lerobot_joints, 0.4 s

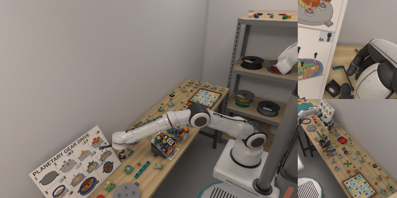R joints -41 54 57 -71 87 77, 718 371 66, 7 -7 -99, 70 -71 10, 9, tips 24 45 154, 25 88 156, 9 61 105, -14 57 94, -30 55 85. Torso joints 504. Base. Camera 3 916 1004, 54 -65 -54, -80 -60 -8
{"j1.pos": -41.5, "j2.pos": 53.9, "j3.pos": 56.8, "j4.pos": -70.7, "j5.pos": 86.5, "j6.pos": 77.3, "grip.pos": 6, "thumb_x.pos": 24.3, "thumb_y.pos": 44.8, "thumb_z.pos": 154.4, "index_x.pos": 25.2, "index_y.pos": 88.4, "index_z.pos": 156.4, "middle_x.pos": 9.1, "middle_y.pos": 61.4, "middle_z.pos": 105.3, "ring_x.pos": -14.2, "ring_y.pos": 57.0, "ring_z.pos": 93.9, "little_x.pos": -30.3, "little_y.pos": 55.1, "little_z.pos": 84.8, "t1.pos": 504.4, "forward.pos": 0.0, "left.pos": 0.0, "turn_left.pos": 0.0}

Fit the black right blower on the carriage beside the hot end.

{"j1.pos": -41.9, "j2.pos": 59.5, "j3.pos": 51.3, "j4.pos": -70.4, "j5.pos": 86.0, "j6.pos": 77.8, "grip.pos": 6, "thumb_x.pos": 24.3, "thumb_y.pos": 44.8, "thumb_z.pos": 154.4, "index_x.pos": 25.2, "index_y.pos": 88.2, "index_z.pos": 156.3, "middle_x.pos": 8.3, "middle_y.pos": 61.6, "middle_z.pos": 105.1, "ring_x.pos": -14.3, "ring_y.pos": 57.7, "ring_z.pos": 93.1, "little_x.pos": -29.9, "little_y.pos": 55.3, "little_z.pos": 84.2, "t1.pos": 504.5, "forward.pos": 0.0, "left.pos": 0.0, "turn_left.pos": 0.0}
